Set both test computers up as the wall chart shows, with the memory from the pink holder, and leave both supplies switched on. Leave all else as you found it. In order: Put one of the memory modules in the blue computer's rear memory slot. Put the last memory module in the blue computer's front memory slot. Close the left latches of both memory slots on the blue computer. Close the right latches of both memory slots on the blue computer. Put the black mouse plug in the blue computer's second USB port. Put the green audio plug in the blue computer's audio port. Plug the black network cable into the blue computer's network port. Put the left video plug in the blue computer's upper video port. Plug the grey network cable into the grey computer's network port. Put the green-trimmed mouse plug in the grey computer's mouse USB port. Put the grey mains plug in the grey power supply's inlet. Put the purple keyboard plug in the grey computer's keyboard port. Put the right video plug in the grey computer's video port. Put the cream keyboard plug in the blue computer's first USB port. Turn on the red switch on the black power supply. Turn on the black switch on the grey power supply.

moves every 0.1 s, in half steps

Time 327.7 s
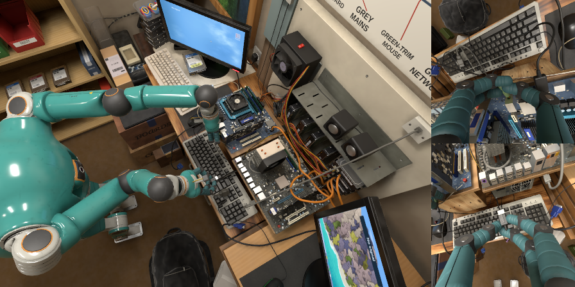C566 R505702305556577531532515406000t500490645i512513646m488500644e429715306 L510703349514598489496511599000t500507630i512505628m488493631e428659358

L499500496509502498500e499506535
L496502498516502497500
L496504501523502496500
L499504501527504495500
L500502500527504495500
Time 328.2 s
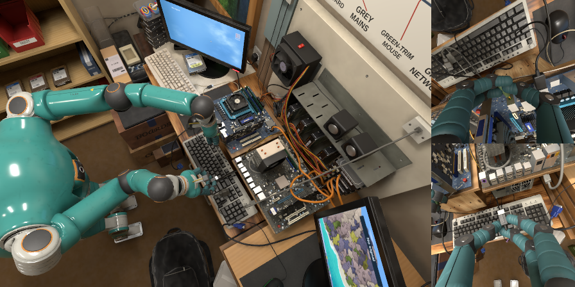C566 R505702304556577531532515406000t500490645i512513646m488500644e429715306 L510704350518598508499492600000t500507630i512505628m488493631e428661365

L500500500526504496500
L500502500527504495500
L499504501527504495500
L499504501520504496500
L500502500514502498500
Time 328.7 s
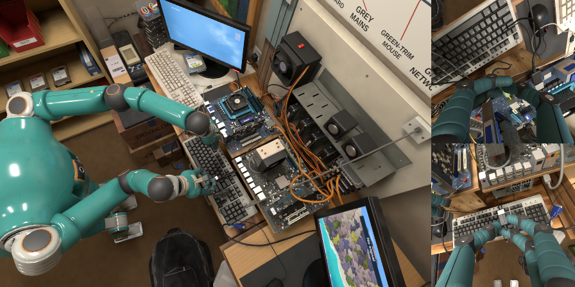C566 R505702305556577531532515406000t500490645i512513646m488500644e429715306 L510704350524593529501470595000t500507630i512505628m488493631e428661364

L500500500509500498500
hold
L500500500500500500500
hold
L500500500
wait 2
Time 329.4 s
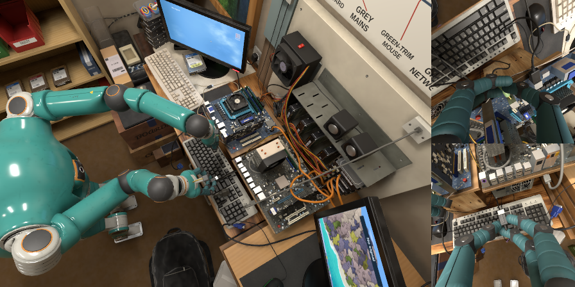C566 R505702305556577531532515406000t500490645i512513646m488500644e429715306 L510704350524592531501468595000t500507630i512505628m488493631e428661363

hold
hold
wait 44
L500502500500500497500
hold
L503502503500500497500
